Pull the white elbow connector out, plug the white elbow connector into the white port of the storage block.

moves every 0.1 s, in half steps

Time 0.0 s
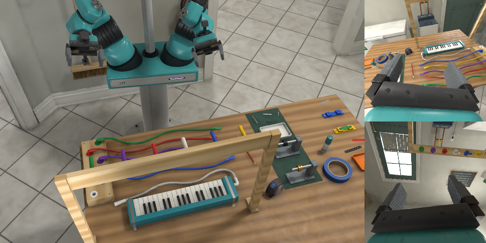C548 R414686490526514404592526529094 L524717532513522403405529493094

hold
L501502496501502496500
L503506492501502490500
L505512485505504480500
L509518475507508467500
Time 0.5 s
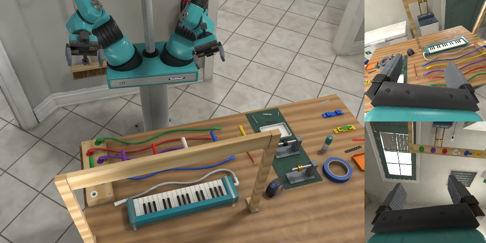C548 R414686490526514404592526529094 L525719530513522403408540497094

L514526460510514453500
L518534449513516439494
L522540438514520429500
L525546428515524419487
L527548421512528415500
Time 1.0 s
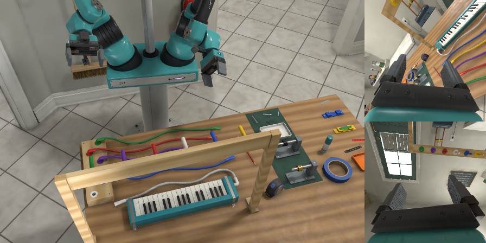C548 R414686490526514404592526529094 L530729513511526404453586518077

L528550419510528415487
L529552417509528412500
L529550417509530414488
L527550416512534417500
L526550420518540424488
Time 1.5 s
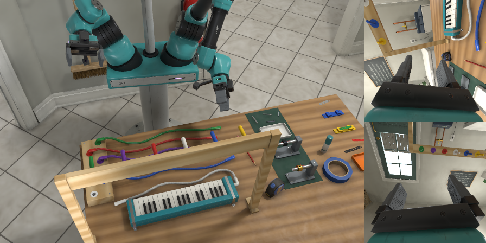C548 R414686490526514404592526529094 L538744491504529404536589529052

L524550426525546428500
L522550429529550429488
L519548433529552434500
L520546437529550440488
L524554430538542458500
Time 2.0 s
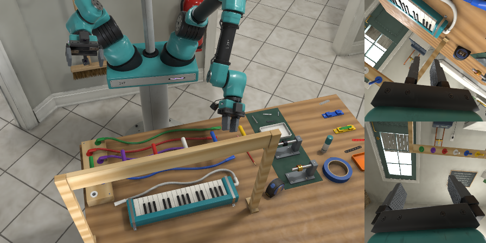C548 R414686490526514404592526529094 L544757472488557418589542516025

L528568419548526483491
L528572419554514497500
L524568430552510501500
L522560438549508504500
L517556451547508504500
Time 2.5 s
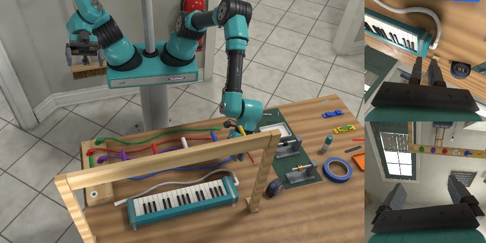C548 R414686490526514404592526529094 L551776452481588456593531521017

L512550464544506502500
L509536475533504503500
L505522487518504502500
L502508494508502501500
hold
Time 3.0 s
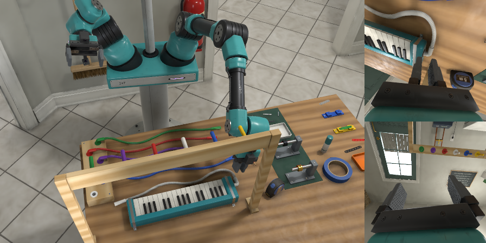C548 R414686490526514404592526529094 L553783448478595476593528525017

hold
hold
L499510502
L501522504
L502540507
L502550505
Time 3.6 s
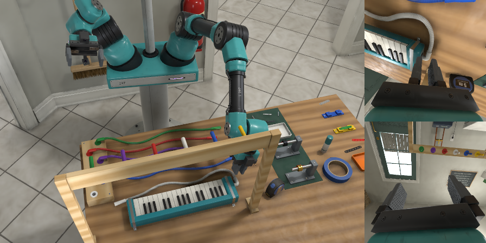C548 R414686490526514404592526529094 L553789449478595476593528524017

L501552504
L499546504500502500500
L497534503
L496526501
L496520499
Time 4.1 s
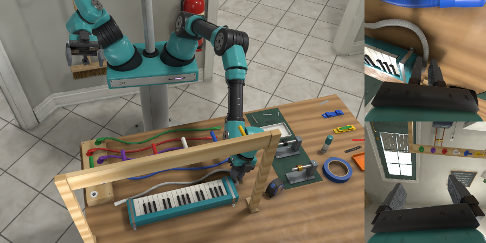C548 R414686490526514404592526529094 L552798449478595476593528524017

L496516499500500500483
L498510499
L498504499
hold
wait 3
L504502501503496499500
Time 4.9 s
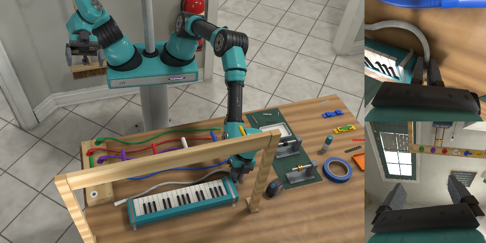C548 R414686490526514404592526529094 L551800449478594476593528523012

L509502503503494499500
L517500506500492500500
L526500509500492500500
L533500509
R500500500 L531500509
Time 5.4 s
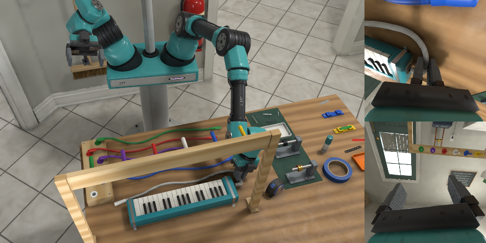C548 R414686490526514405592526529094 L556800450479594475592528528013

hold
R500500500 L504498501
R500500500
hold
hold
R501502498498498506500 L498490499
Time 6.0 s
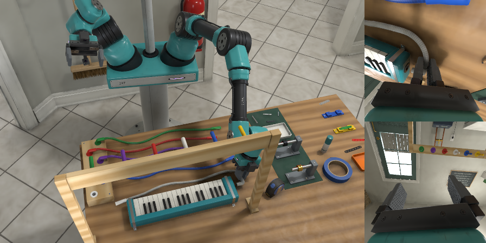C548 R414686490526514404592526529094 L557800451479595475592528528012

R503506497498496512500 L496476499496502499500
R506510496494494523500 L490458499491510495500
R509514493490492535500 L484446499485520488500
R512520489487488549500 L476442496476532483500
R515524486485486561500 L468450495472544478500
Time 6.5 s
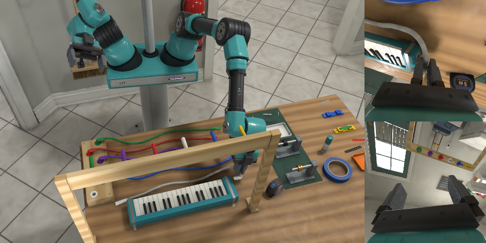C548 R416690488529515405579552532094 L553789450482593467597523510012

R518530485482482570500 L455458495469552474500
R519534483480478578493 L443462495467554472500
R522536480476476581500 L434468496466556471500
R522534480474476580485 L427472496466556471500
R524536481475476578500 L421480496467556472500
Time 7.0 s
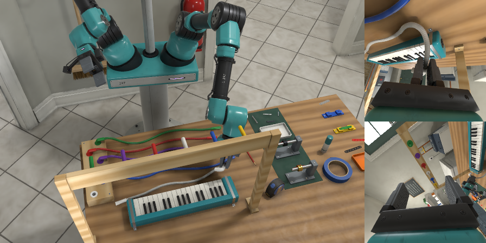C548 R421698483535520408516595527079 L537779449484584448590492458012

R524536481475474578493 L412482497467556472500
R524536481473472577500 L410490496465556473500
R522536480471470577493 L406490497463556472500
R522538478469470576500 L399492497463554472500
R522538478469470576492 L395494498461554472500
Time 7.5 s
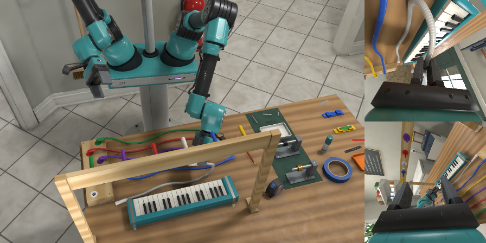C548 R427709477541526413443582497065 L512775448473570434551452429012

R524538479468468576500 L395496498459552473500
R524538479468466576493 L392494499456552474500
R524538481468466574500 L395492498454550474500
R524538481471464572493 L397490498452546475500
R522540480473460573500 L403490498451542477500
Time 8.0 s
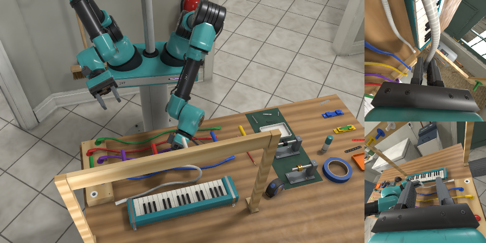C548 R434719471548534419412519456043 L483773447454549426501417444012

R521540482478458569492 L416486498454538480500
R527550478491460563500 L429486499459530484500
R533560471503466554493 L448486499466522488500
R542580464524474542500 L466492499477516494500
R549596458543482534500 L479494499486510497500
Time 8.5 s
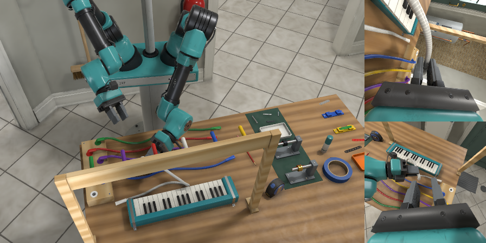C548 R441732465550555433433475430028 L466770447441531425479405477012

R548602459553486531500 L490496499
R544596464553488531500
R534578476545490528500 L500500500500500500500
R522560486536492523500
R510536495524494515500
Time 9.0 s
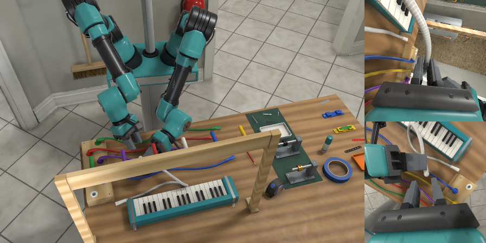C548 R452758456535590475448496415028 L464769447439529426478404481012

R507522498516496510500
hold
hold
hold
R500502500
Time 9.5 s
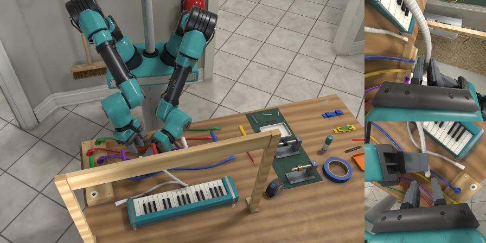C548 R453761455531593482449500414028 L464769447439529426478404481012

hold
hold
hold
hold
hold
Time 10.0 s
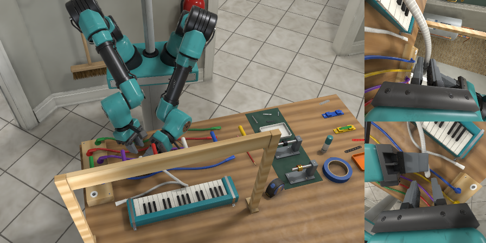C548 R453761455531593481449500414028 L464769447439529426478404481012

hold
hold
hold
hold
hold
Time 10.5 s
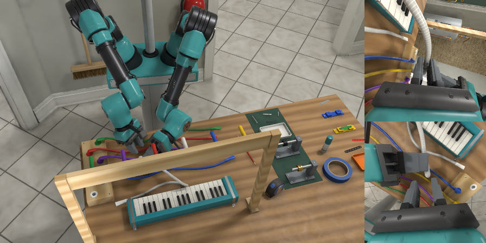C548 R453761455531593481449500414028 L464769447439529426478404481012

hold
hold
hold
hold
hold
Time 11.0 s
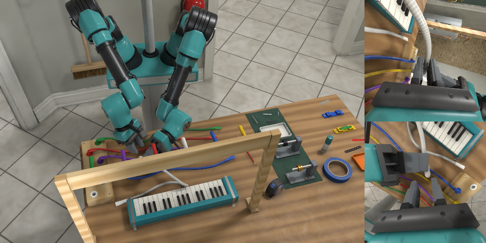C548 R453761455531593481449500414028 L464769447439529426478404481012

hold
hold
hold
hold
R499508497502500501500
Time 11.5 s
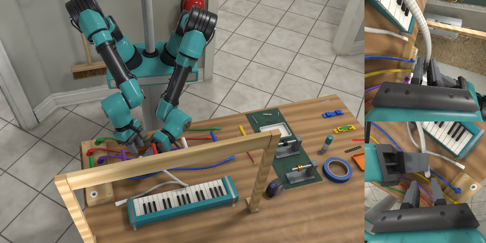C548 R453761455531593481449500414028 L464769447439529426478404481012

R499518496
R499530491504500499500
R499536489504500499494
R503536491
R506528494
